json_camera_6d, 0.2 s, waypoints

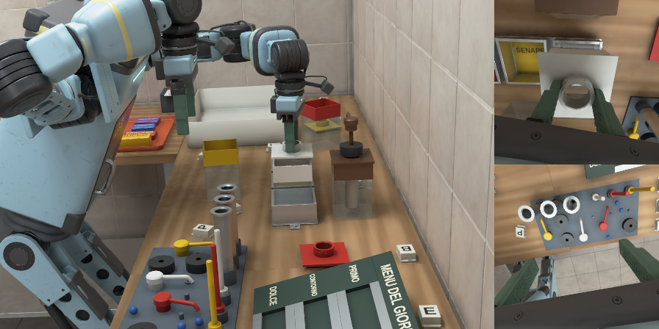R -111 -84 1270, 6 94 33, -2 33 -94, 110. L 105 -48 1627, 5 94 33, -23 33 -92, 42. Base. Camera 684, -6 -94 -33
{"right": {"position": [-0.111, -0.084, 1.270], "rotation": [0.998, -0.052, -0.041, -0.021, 0.334, -0.942], "gripper": 0.110}, "left": {"position": [0.105, -0.048, 1.627], "rotation": [0.972, 0.028, -0.231, -0.228, 0.330, -0.916], "gripper": 0.042}, "base": [0.000, 0.000, 0.000]}

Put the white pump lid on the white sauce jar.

{"right": {"position": [-0.111, -0.084, 1.270], "rotation": [0.998, -0.052, -0.041, -0.021, 0.335, -0.942], "gripper": 0.110}, "left": {"position": [0.106, -0.039, 1.630], "rotation": [0.972, 0.026, -0.232, -0.227, 0.328, -0.917], "gripper": 0.032}, "base": [0.000, 0.000, 0.000]}
